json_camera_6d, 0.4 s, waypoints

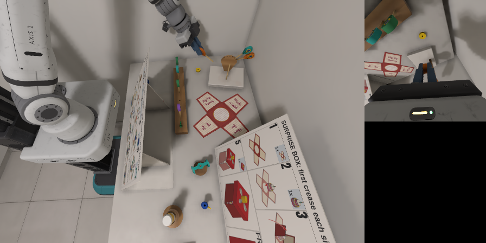R 76 -304 702, 57 45 68, 36 -89 29, 9. Camera 636, -7 -43 -90
{"arm": {"position": [0.076, -0.304, 0.702], "rotation": [-0.736, -0.079, 0.672, 0.358, -0.889, 0.287], "gripper": 0.009}}

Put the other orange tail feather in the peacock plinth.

{"arm": {"position": [0.096, -0.321, 0.707], "rotation": [-0.710, 0.157, 0.686, 0.191, -0.895, 0.403], "gripper": 0.007}}
